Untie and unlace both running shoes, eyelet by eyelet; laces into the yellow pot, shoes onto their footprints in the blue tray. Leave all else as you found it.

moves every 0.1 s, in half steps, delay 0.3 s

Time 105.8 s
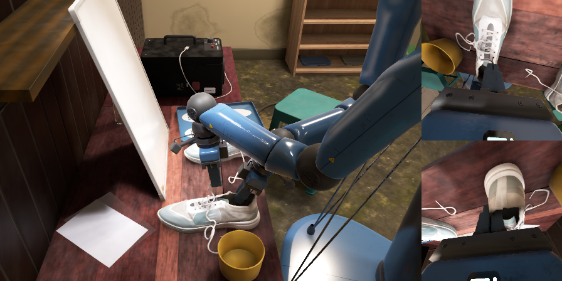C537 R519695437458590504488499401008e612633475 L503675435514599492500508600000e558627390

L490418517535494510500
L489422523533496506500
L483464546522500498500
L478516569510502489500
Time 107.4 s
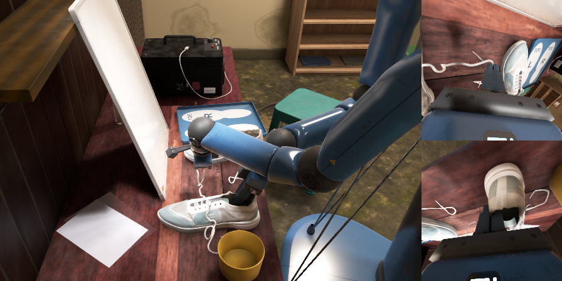C537 R519695437458590504488499401008e612633475 L493694469499588548495452587000e555625392

hold
hold
L500500500500500500510
hold
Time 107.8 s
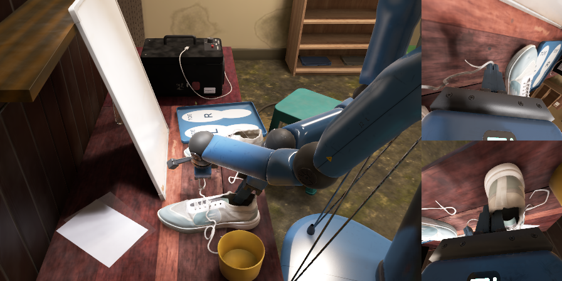C537 R519695437458590504488499401008e612633475 L493699470498587550495450587000e554625393

hold
hold
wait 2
L500498500
L502480501498500499500
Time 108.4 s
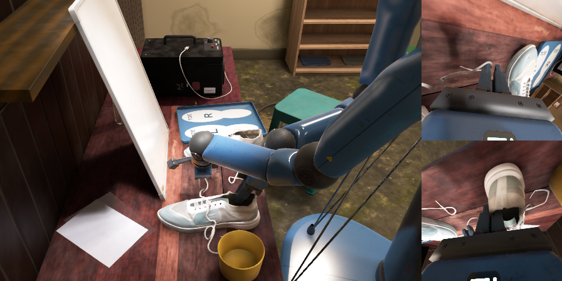C537 R519695437458590504488499401008e612633475 L493699470498587550495450587010e554625393

L507456502493500498500
L512432505488502495500
L516420504484502494500
L516428492479504491500
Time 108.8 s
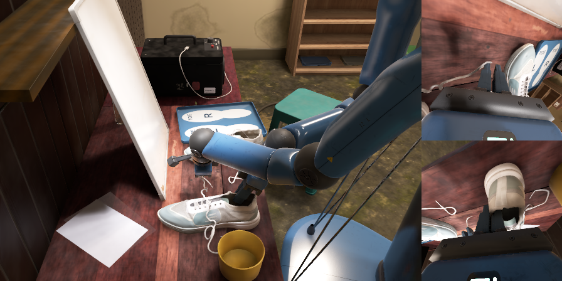C537 R519695437458590504488499401008e612633475 L494693470499588547495453588010e555625393

L519444477474506488500
L517470463472506486500
L516494450469506485500
L514504443467504486500
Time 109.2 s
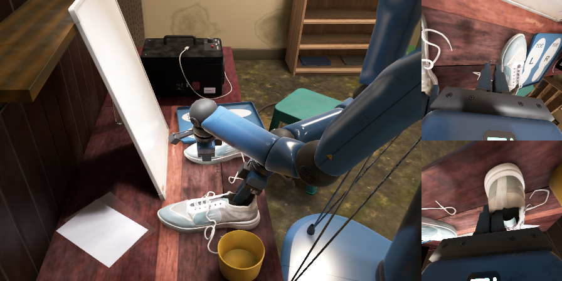C537 R519695437458590504488499401008e612633475 L497679468505594534495466594010e554624395

L514502443468506487500
L517504444467506486500
L517504444467506486500
L517502444470506489500
